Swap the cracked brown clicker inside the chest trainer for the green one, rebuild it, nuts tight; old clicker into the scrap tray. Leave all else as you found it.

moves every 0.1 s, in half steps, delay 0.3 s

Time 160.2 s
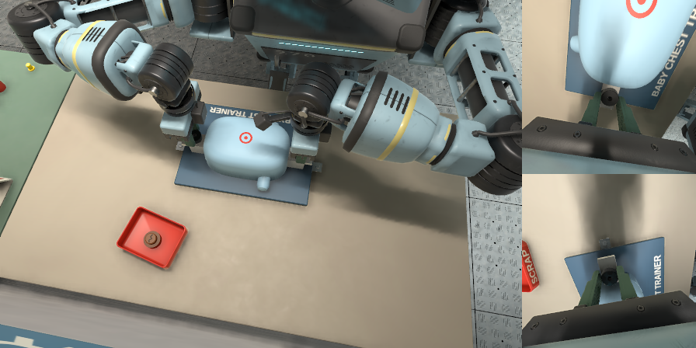C568 R456672344500600500537500593028e389630379 L516672332499600500537500593028e588624307

R500500502498532500500 L500500498500534498500
hold
hold
R498500500500478500510 L502500500500478498510
R498500498500452500506e498496504 L502500502500452498506e502488500
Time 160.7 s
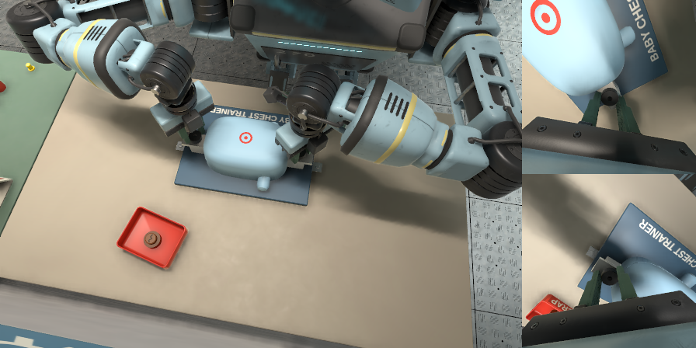C568 R457672345500600500581500559028e389630379 L515672331499600500581501559028e588626307

R498500498498424500500 L502500504500422500500
R498498496498402500500 L502500504500400500500
R497500494500392502500 L503500506500392500500e502484502
R497500494500388502500 L501500506500388500500
R499500494500388500500 L499500506500390500500e500478504
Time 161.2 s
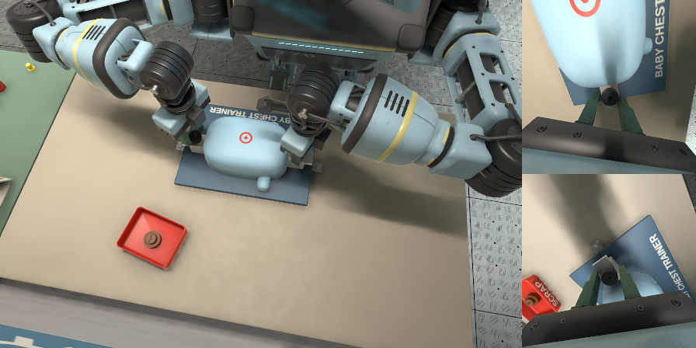C568 R456672344500600500539500592034e389630380 L516672332500600500538500592034e589624307

R501500494500390500500e502504496 L499502506500390500500
R502500496500422502500 L498500504500422500500
R502500498500468502500 L500500502500468500500
L500500500
hold
